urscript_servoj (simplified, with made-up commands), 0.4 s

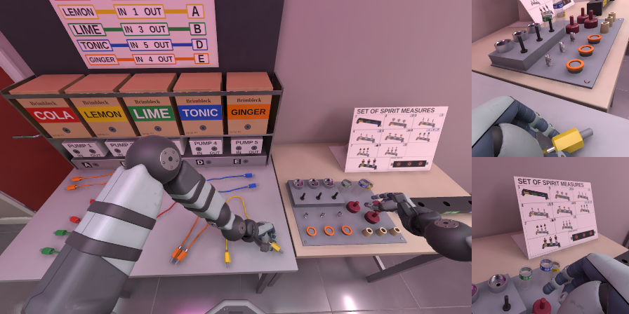R joints 136 112 66 138 73 30 -3, 407 -412 187, 52 37 -77, 58 -82 -1, 16, tips 12 19 104, 13 60 106, 5 37 62, -8 34 56. L joints 111 -10 30 111 -12 22 -7, 341 -128 14, -40 -40 -82, -82 55 13, 6, tips 12 -26 104, 13 -52 105, 6 -37 53, -9 -36 47. Torso joints 813. Base. Head 0 45. Camera 135 -3 649, 71 0 -71, 0 -100 0
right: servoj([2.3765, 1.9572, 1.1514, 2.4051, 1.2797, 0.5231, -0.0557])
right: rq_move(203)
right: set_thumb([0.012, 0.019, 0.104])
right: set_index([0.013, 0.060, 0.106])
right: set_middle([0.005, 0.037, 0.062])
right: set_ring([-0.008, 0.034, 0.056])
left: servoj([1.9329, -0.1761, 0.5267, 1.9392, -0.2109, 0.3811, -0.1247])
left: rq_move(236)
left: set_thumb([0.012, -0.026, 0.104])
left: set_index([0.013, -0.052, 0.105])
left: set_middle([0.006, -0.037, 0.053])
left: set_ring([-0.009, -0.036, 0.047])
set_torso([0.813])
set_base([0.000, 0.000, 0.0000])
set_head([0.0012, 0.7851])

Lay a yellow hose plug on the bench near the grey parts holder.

right: rq_move(204)
right: set_index([0.012, 0.059, 0.105])
right: set_middle([0.005, 0.037, 0.063])
right: set_ring([-0.009, 0.034, 0.056])
left: rq_move(228)
left: set_thumb([0.013, -0.024, 0.105])
left: set_index([0.012, -0.053, 0.105])
left: set_ring([-0.009, -0.035, 0.047])
